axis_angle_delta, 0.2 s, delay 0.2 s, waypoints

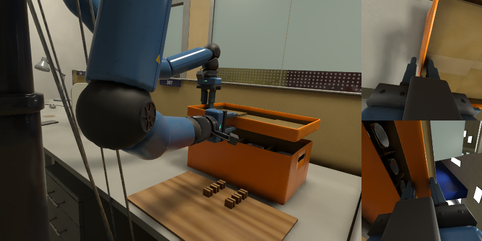R 464 -153 230, 100 -1 0, 0 -1 100, 37. L 603 49 243, 0 0 -100, -1 -100 0, 26. Base. Camera -203 -524 387, 73 65 -21, 68 -74 5

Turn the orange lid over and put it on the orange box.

right position: 0.0 0.0 0.0; rotation: 0.39 -0.92 0.02 0.4; gripper: 2.8
left position: 0.1 2.2 3.5; rotation: 0.31 -0.86 0.41 0.1
base: -0.1 0.0 0.0
